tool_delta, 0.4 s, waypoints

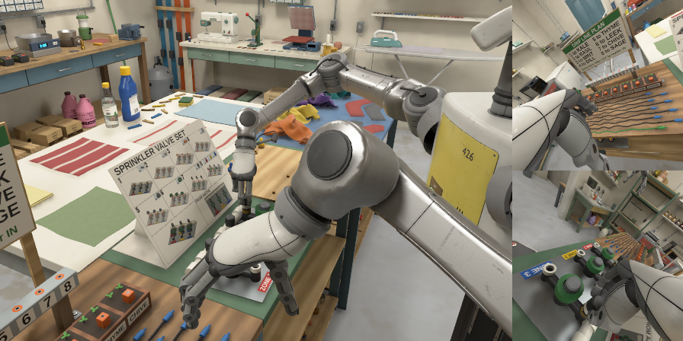R -24 642 1066, -1 100 0, -16 0 -99, 23, tips 15 31 134, 26 70 135, 7 70 135, -11 47 60. L -13 387 383, 0 100 0, 100 0 4, 104, tips 9 10 133, 25 -112 135, 7 -113 135, -11 -113 131. Base. Camera 1567, 0 46 89, 100 -1 0

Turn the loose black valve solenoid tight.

R499501500499500401511t499495500i500505500m500506500r500497507 L500499501 B500500500
